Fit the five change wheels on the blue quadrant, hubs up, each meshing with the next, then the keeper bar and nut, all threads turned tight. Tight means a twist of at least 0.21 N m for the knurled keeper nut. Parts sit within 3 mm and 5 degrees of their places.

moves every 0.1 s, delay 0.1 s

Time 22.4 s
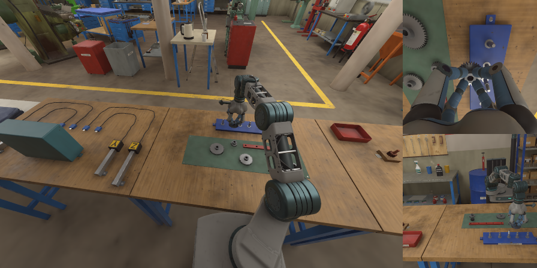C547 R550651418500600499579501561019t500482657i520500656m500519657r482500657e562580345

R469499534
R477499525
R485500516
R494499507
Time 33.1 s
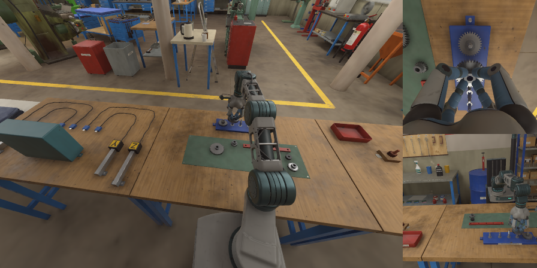C547 R553652429500600500578500562019t500481656i519500657m500519657r481500657e555586357

R501508499500496499500
R499508500500496500500
R500507499501497500500
R501507499
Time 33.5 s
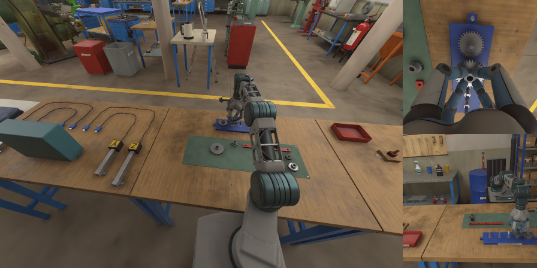C547 R553655429501600501575499567019t500481656i519500657m500519657r481500657e555587356

R500507500
R500508501
R500508501
R500508500500500500500
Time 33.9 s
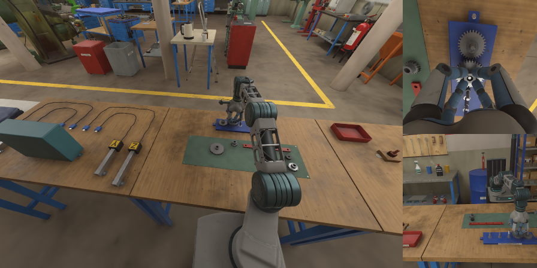C547 R553659429501600501574499567019t500481656i519500657m500519657r481500657e556588356

R500508501t500517491m500472482
R500506501
R500504501
hold
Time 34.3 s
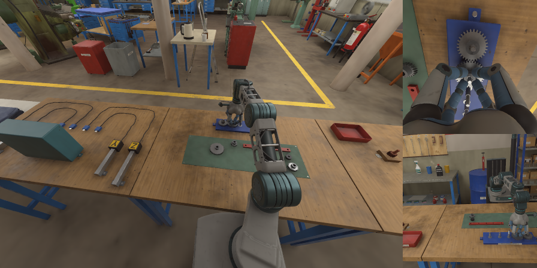C547 R553663429501600501574499567019t500481656i519500657m500519657r481500657e556589357

hold
Rt500513494i478500488m500478488r522500488
Rt500504498i492500496m500492496r508500496
Rt500499500i501500500m500501500r499500500
R500498500t500497500i503500500m500503500r497500500
R500491500t500496500i505500500m500505500r496500500
R500484498t500491500i509500500m500509500r492500500
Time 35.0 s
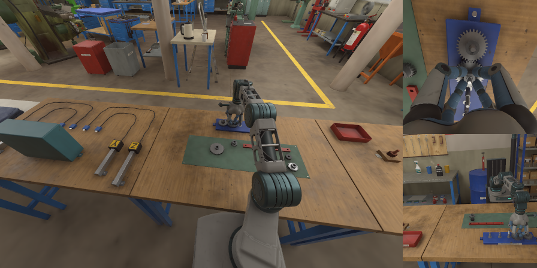C547 R553663429501600501574499567024t500479657i521500657m500521657r478500657e556589357

R499480486t500493500m500507500
R498481472500502500500
R498488459500503501500e515466466
R497498452499503501500t500500501
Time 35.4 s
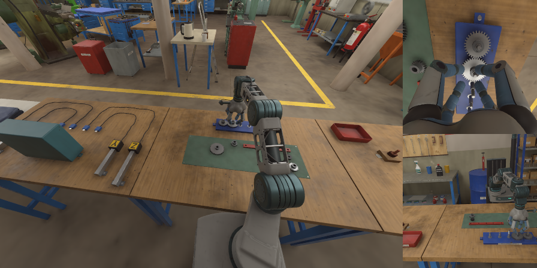C547 R553655423501600502575498567039t500471657i529500657m500529657r471500657e557580351

R497506449499503501500
R496508449499503500500
R496508452499502500500
R497507458498502501500
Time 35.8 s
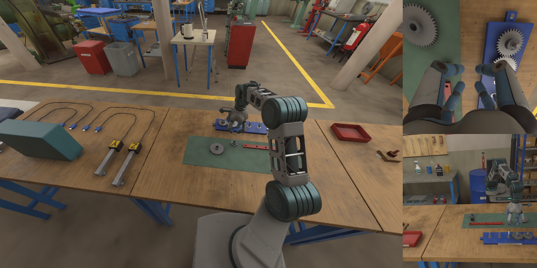C547 R551657403501600502577498563040t500471658i530500657m500529657r470500657e563568334

R498506469498502501500
R499504481
R499502491
hold
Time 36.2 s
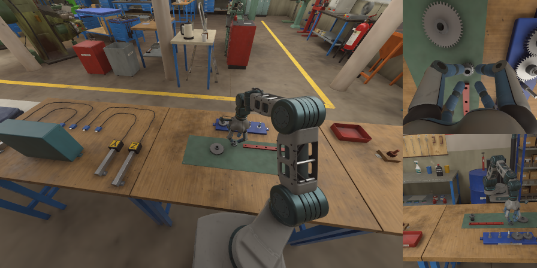C547 R550659389500600501579499561040t500471658i530500657m500529657r470500657e564562325

hold
hold
hold
hold
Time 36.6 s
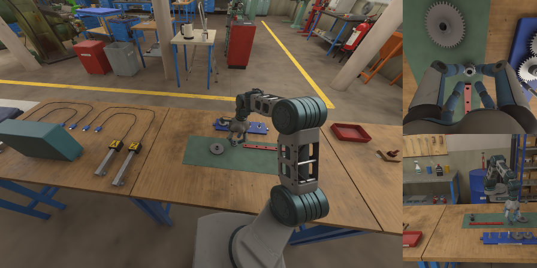C547 R550659388500600500579500561040t500471658i530500657m500529657r470500657e565562325

hold
R500507500t500503499i498500499m500498499r503500499
R500514500t500507498i492500497m500492497r509500497
R500517499500501500500t500502499i497500499m500497499r503500499
R500514500t500505498i492500497m500492497r508500497
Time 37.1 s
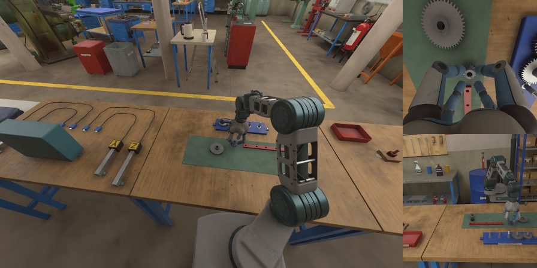C547 R550663388500600500579500561031t500475656i526500656m500525656r475500656e564563326

R500508499t500497501i503500502m500503502r497500502
R500503500i503500502
hold
hold
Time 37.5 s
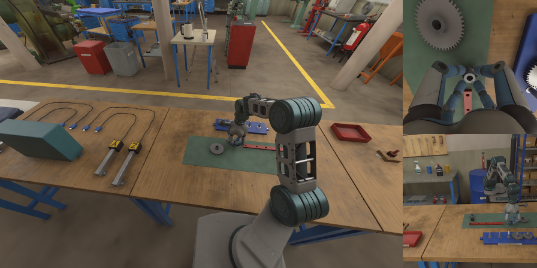C547 R550666388500600500579500561034t500473657i526500657m500526657r474500657e564564328

R500500500t500504500i496500500m500496500r505500500
R500501500
Rt500505500i496500500m500496500r505500500
Rt500504500i496500500m500496500r505500500
Rt500504500i496500500m500496500r505500500
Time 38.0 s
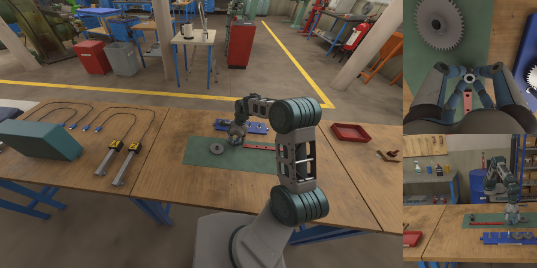C547 R550667388500600500579500561027t500477657i523500657m500523657r478500658e564564328

Rt500505500i496500500m500496500r500500499
R500500500t500501500i501500500m500499500r502500499
Rt500507496i490500495m500489495r514500494
Rt500512493i481500490m500480489r523500489
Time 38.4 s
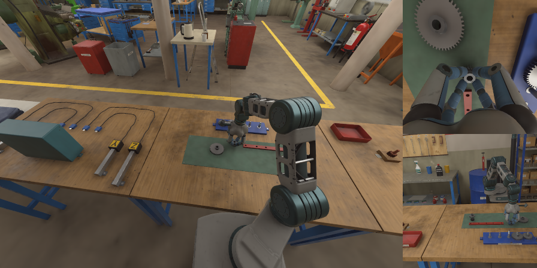C547 R550666388500600500579500561023t500480658i521500657m500521658r479500658e564564328

R500499500t500513493i480500489m500479488r522500488
R500492500m500480489
R500484500
R502473503i481500490r521500489
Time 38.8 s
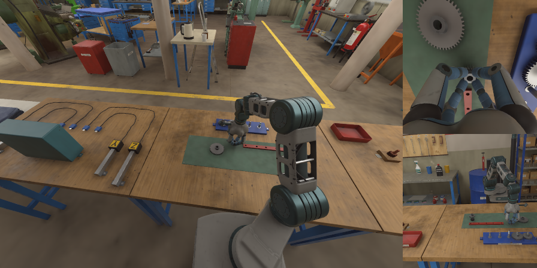C547 R550664388500600500579500561020t500481657i519500656m500520657r481500657e564564327

R504466508t500513493i480500489m500479488r522500488
R508466518t500515492i477500487m500476486r525500485
R512471529t500517491i474500485m500474484r528500483
R516483538i473500484m500472483r529500483e502517526
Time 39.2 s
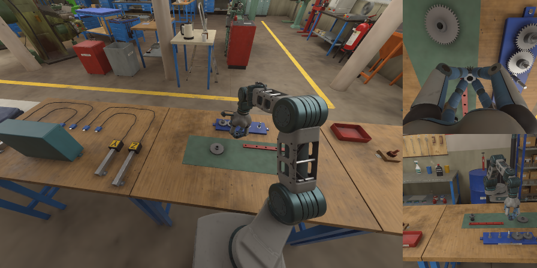C547 R553651394500600500579500561019t500481656i519500656m500519657r481500657e565561326

R518493544
R520499546
R519500546
R517500543
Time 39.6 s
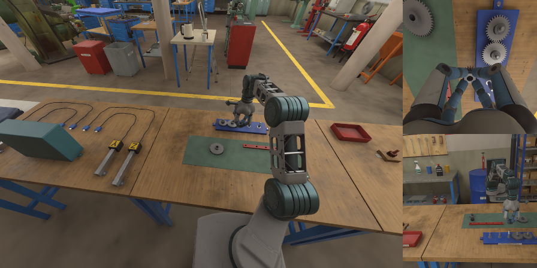C547 R561648412500600499579501561019t500481656i519500656m500519657r481500657e565570339

R516500538
R511501528
R506501518
R503499508
